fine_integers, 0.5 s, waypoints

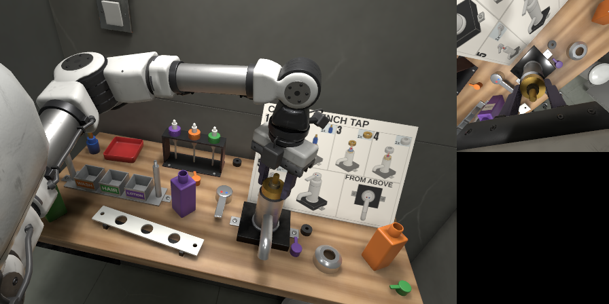R 613 -296 139, 0 0 -100, -50 -86 0, 46. Base. Camera 169 -269 557, 77 13 -62, 22 -97 8
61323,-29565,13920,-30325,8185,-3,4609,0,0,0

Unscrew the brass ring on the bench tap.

61325,-29587,13864,-29647,-10374,3,3629,-26,-21,-1
